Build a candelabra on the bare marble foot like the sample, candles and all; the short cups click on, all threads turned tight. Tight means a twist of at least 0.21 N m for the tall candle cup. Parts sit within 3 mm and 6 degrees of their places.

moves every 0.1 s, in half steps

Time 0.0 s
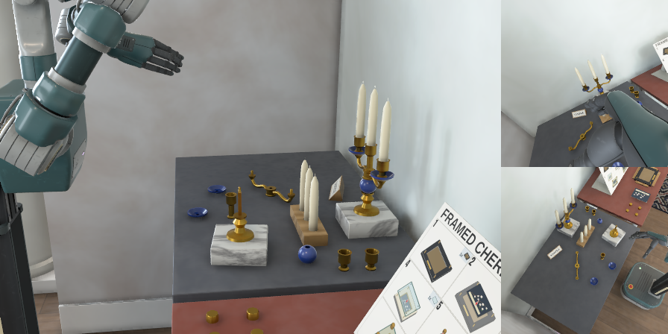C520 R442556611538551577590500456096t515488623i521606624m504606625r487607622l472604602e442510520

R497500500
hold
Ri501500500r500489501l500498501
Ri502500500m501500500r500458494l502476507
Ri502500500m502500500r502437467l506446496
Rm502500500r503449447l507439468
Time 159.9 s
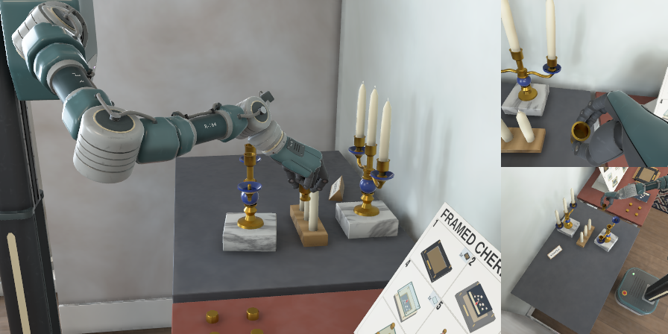C520 R528611545511590543598498480023t515526625i524565626m507564626r490542556l478542551e442564467

R414430511500470500500
R414430511500472500500
R413434512500474500500
R415444514500478500500
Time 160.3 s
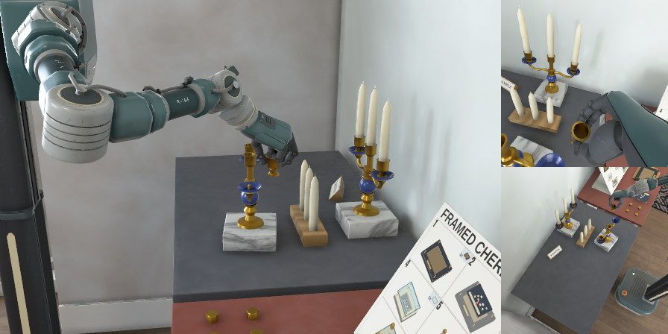C520 R511597546503590543600497500023t515526625i524565626m507564626r490542556l478542551e433554459

R431468515500484500500
R451492514
R474512513500496503500
R488518511
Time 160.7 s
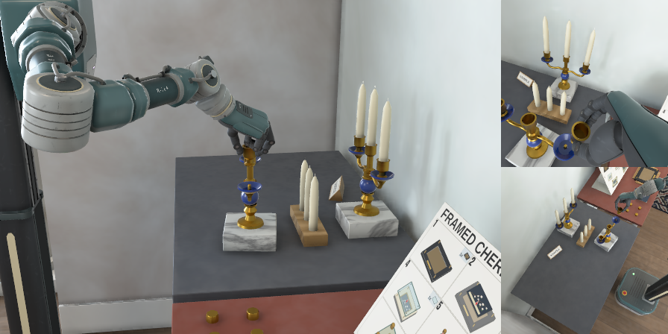C520 R500594549500590543600497507023t515526625i524565626m507564626r490542556l478542551e429550457

R494514508500498500500
hold
hold
hold
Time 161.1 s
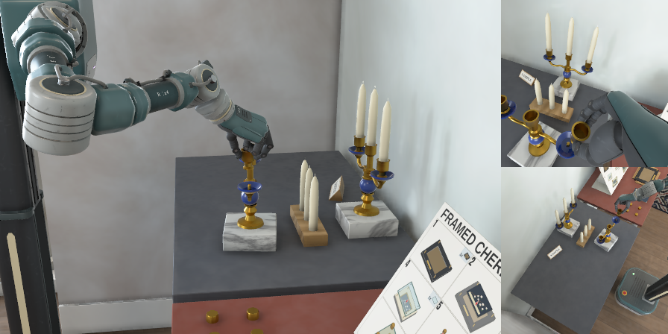C520 R499596550499590543600497508023t515526625i524565626m507564626r490542556l478542551e429551457

R499514512497500500500
R502532521496500499500
R503544524493500500500
R501542520
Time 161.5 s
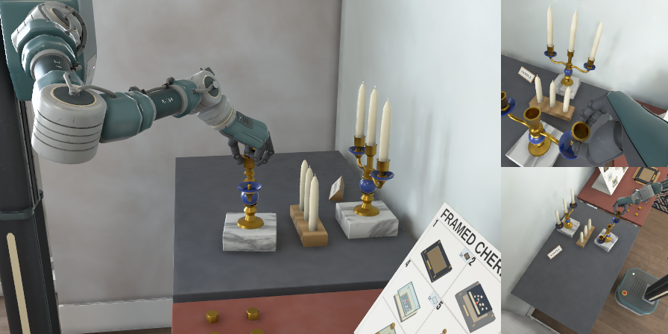C520 R500602552499591541600497508023t515526625i524565626m507564626r490542556l478542551e432556459

R498532510496502499500t503522493r499501500
R497520505
R496514502
R498514503
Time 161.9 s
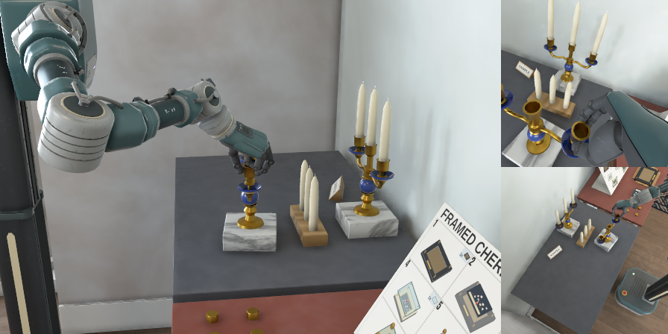C520 R500607553500592539600497507023t515526624i524565626m507564626r490543556l478542551e433559461

R498514503
R499512502
R497510500
R497506500
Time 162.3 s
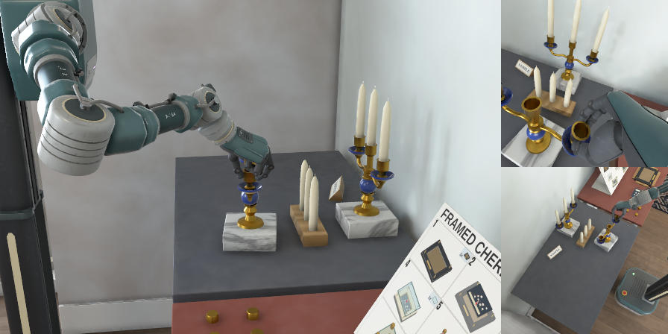C520 R500610553500592539600497507023t516526624i524565626m507564626r490543556l478542551e433560461

hold
hold
Rt500511497i499495498m500495498
Rt499500500i500499500m500499500
R498490503t500499500i500501500m500501500
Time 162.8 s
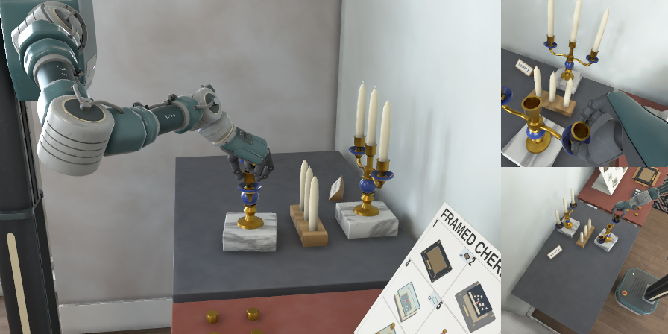C520 R500610553500592539600497507025t516525624i524566625m507564626r490543556l478542551e433560461

R498480503497500500500t500499500i500502500m500502500
R498476506486498500500t500499500i500502500m500502500
R497478508471498499500t500498500i500503500m500503500e536502518
R496482509464500499500t500495500i500506500m500508500r500498503l500499501e548506526
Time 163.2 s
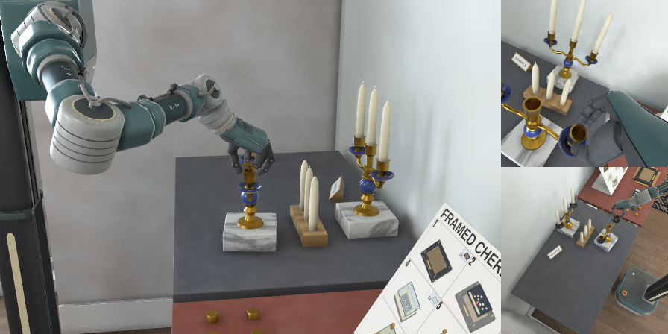C520 R500606554499596527600499508031t515522625i524569626m507567626r490543556l478542551e437560463

R496484509462500498500t500497500i499505500r500497504l501497503
R496484509461500500500t500499500m500504499r500498507l501498505
R497484508464498499500l500499503
R497490505477500498500r500500504l500500502
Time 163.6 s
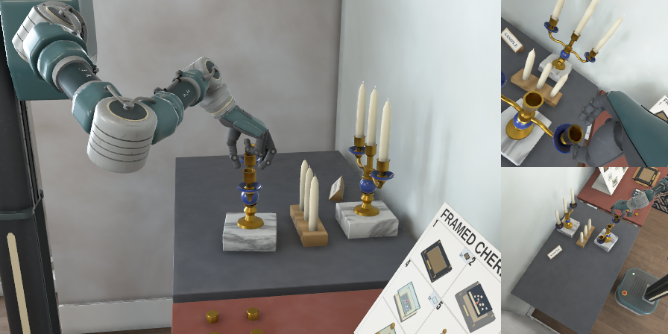C520 R500604554500600502600500509037t515520625i524573626m507573625r490540563l478539556e448563471

R498494503l500500502
R496498502r500500502
Rr500500502
Rl501500502
hold
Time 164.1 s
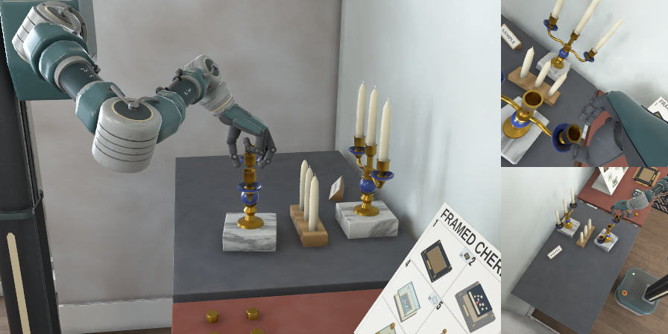C520 R500603554500600500600500508037t515520625i524573626m507573625r490540566l479539559e450563472

Rt500507500i500493500m499495500
Rt500512500i500488500m499489500l500500501
Rt500513500i500487500m500488500
Rt500508500i500493500m500489500
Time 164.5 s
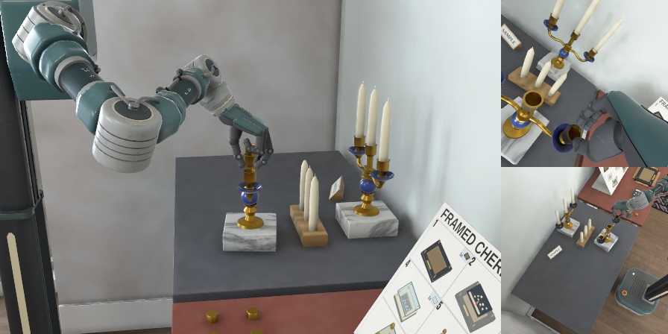C520 R500603554500600500600500508014t515532625i524561626m506562625r490540566l479539560e450563472

Rt500505500i500495500m500495500
Rt500505498i500496499m500498499
Rt501517494i499490497m500493497r500500498l500500498
Rt500501500i500499500m500499500r501500500l501500500
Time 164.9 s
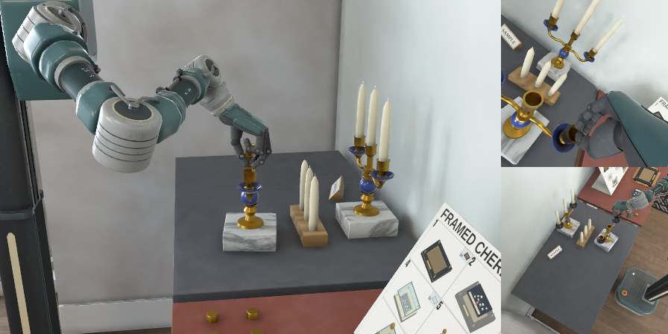C520 R500603554500600500600500508000t516543622i523554624m506555624r490540565l478539559e450563472

R497502500
R498508503r500500501l500500501
R498514503
R497516505
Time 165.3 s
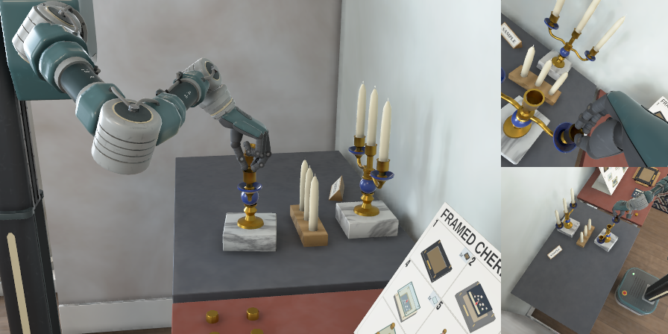C520 R500605554500600500600500508005t515537624i524557626m506557625r490540566l478539560e450564472

R497516505
R495520504i500501500
R496526502
R496528502
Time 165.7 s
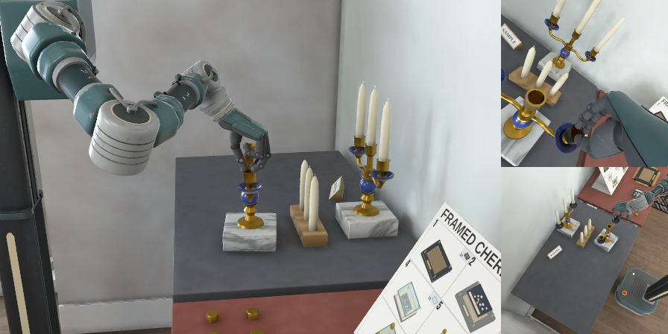C520 R499606555501600501600498508005t515536624i523557625m506557625r490540566l478539560e449565473

R496530502498500503500
R495532504
R494528501i501501500m500501501
R494518501
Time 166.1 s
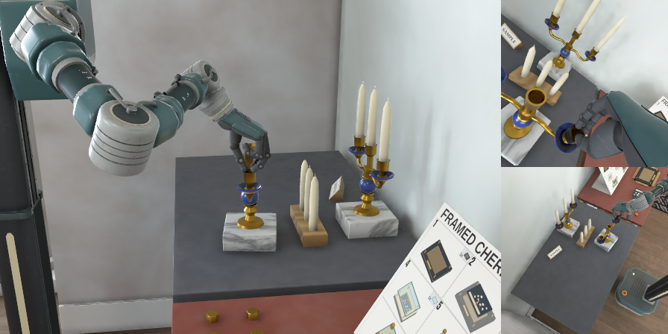C520 R499606554501600501600499508005t515537624i523557625m506557625r490540566l478539560e449565473

R496514499i501501500
hold
hold
Rt501499501i500501501
hold
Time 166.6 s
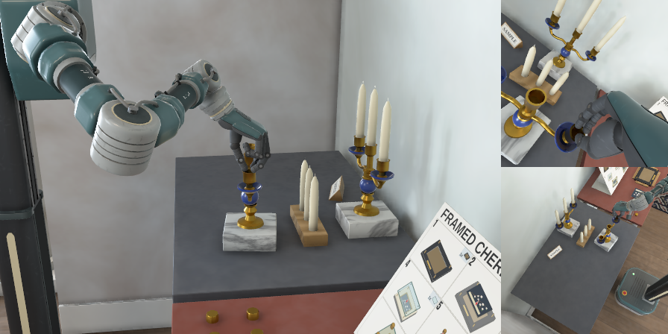C520 R499606555501600500600499508005t515537624i524557625m506557625r490540566l478539560e449565473

R499508502t501491501i500508501m501508501
R500498503t501484500i501516500m501515501
R502490504t502477500i500522499m501521500
R500484503t501485499i500520498m500518499
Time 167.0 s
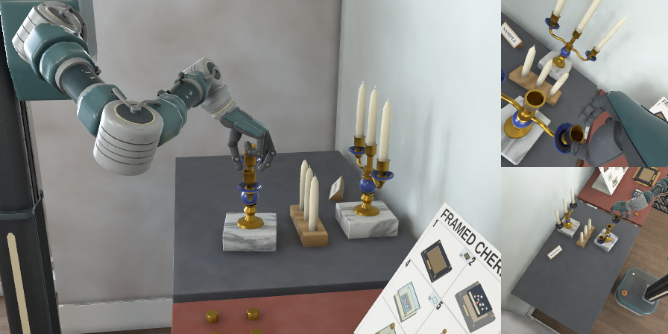C520 R500605555500600500600500508039t516520625i524574625m507574626r490540566l478539560e450565473

R498486503t500496500i499505500m499504499
R496494502t499502500i500496501m499496500
R496504502t499503500
R496514502
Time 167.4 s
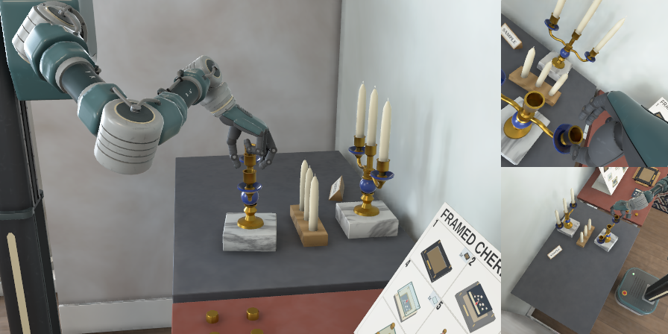C520 R500604555500600500600500508039t515520624i524574625m506574625r490540566l478539560e450564473

R497522500
R499526502
R499526502
R498520503
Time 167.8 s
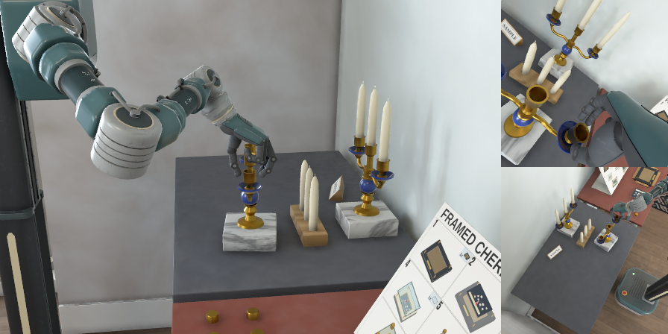C520 R500610555500600500600500508038t515520624i524573625m506573625r490540566l478539560e449566473

R496512502
hold
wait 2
R498500503t500503500i500495500m500495500
R499500504
